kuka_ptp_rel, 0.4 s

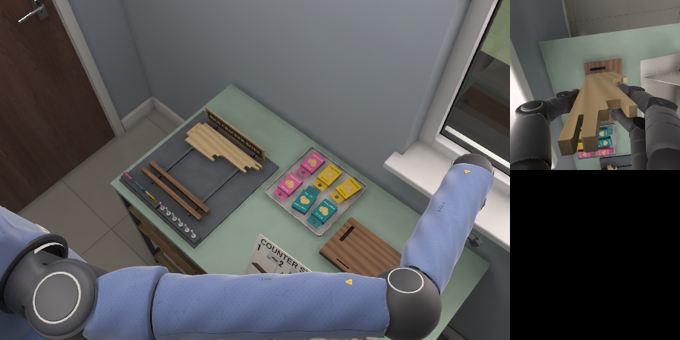R joints 104 64 -126 70 -70 14 -61, 741 -777 288, -3 1 -100, -92 38 3, 41, tips 0 -34 176, 15 44 179, -15 16 173. Torso joints 903. Base. Camera 18 -694 1620, 43 31 -85, 52 -85 -4

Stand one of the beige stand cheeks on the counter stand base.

PTP_REL {A1 -0.81, A2 -0.07, A3 0.00, A4 -0.42, A5 0.74, A6 0.07, A7 -0.14}
GRIP(26.5)
SET_thumb({thumb_x 0.0, thumb_y -1.2, thumb_z 0.9})
SET_index({index_x 0.0, index_y -1.2, index_z -1.2})
